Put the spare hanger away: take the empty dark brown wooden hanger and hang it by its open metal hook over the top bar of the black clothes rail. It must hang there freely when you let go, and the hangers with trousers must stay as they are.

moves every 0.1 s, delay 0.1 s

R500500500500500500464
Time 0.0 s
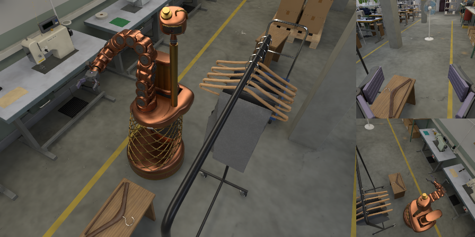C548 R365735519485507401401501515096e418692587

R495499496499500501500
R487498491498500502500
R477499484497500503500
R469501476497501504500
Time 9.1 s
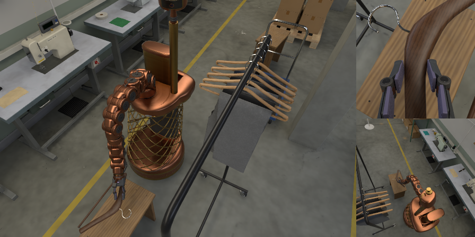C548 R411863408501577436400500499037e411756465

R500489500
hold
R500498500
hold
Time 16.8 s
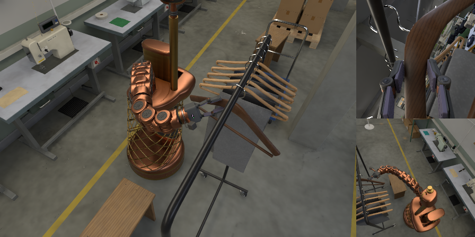C548 R542664418594469516535588467037e459687462

R500500501500500500527
hold
hold
hold
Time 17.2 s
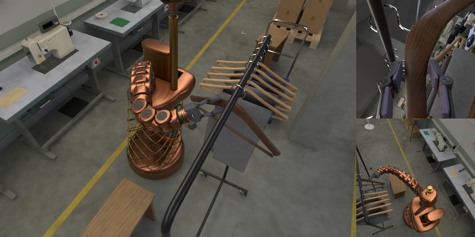C548 R542664419594469516535588467045e459686463

hold
hold
R498500500
R494502499
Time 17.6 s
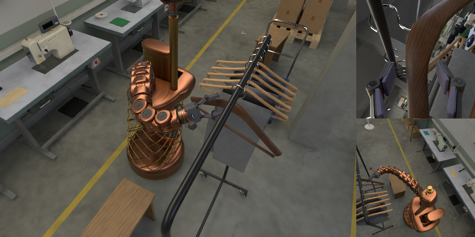C548 R542664419594469516535588467064e459686463

R487504498
R479507496
R471509495
R463512493
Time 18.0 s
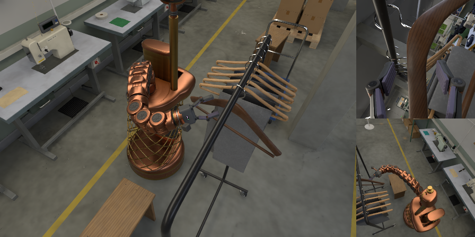C548 R537665418594469516535587466064e456687462

R459513493
R461513494
R465512494
R472509496
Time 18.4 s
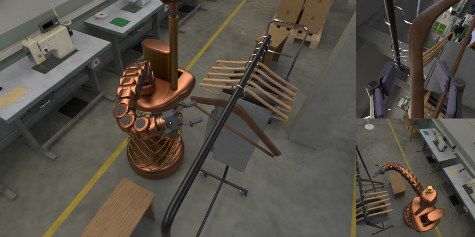C548 R519671415594468515535588467064e444689461

R480507497
R490503499
hold
hold
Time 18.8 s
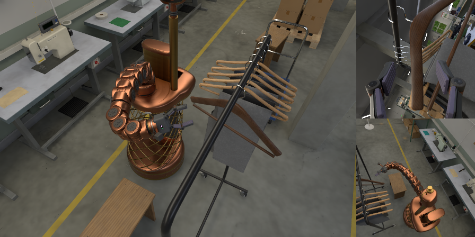C548 R512674413594469516535588467064e438692460

hold
hold
hold
hold
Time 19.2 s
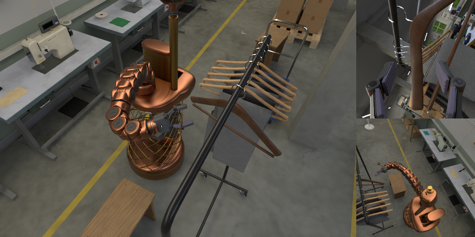C548 R512674413594469516535588467064e438692460

hold
hold
hold
hold
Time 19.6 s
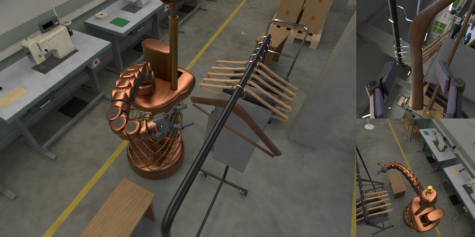C548 R512674413594469516535588467064e438692460

done
